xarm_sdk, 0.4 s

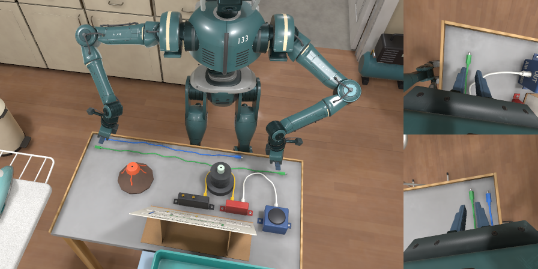R 280 -526 76, 5 -41 -91, -100 3 -6, 22. L 380 240 75, 11 19 -97, 98 -21 7, 22. Base. Camera 1208 -28 1393, -59 -4 -80, -5 100 -1
right.set_servo_cartesian([279.6, -526.3, 76.2, -176.0, -24.2, -93.4])
right.set_gripper_position(167)
left.set_servo_cartesian([380.4, 239.9, 75.5, 176.1, -12.3, 78.8])
left.set_gripper_position(167)
base.move(0.0, 0.0, 0.0)

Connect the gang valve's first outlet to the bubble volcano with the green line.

right.set_servo_cartesian([281.2, -542.2, 46.0, -176.6, -25.8, -98.6])
left.set_servo_cartesian([376.5, 245.4, 44.5, 177.1, -13.6, 83.8])
base.move(0.2, 0.0, 0.0)
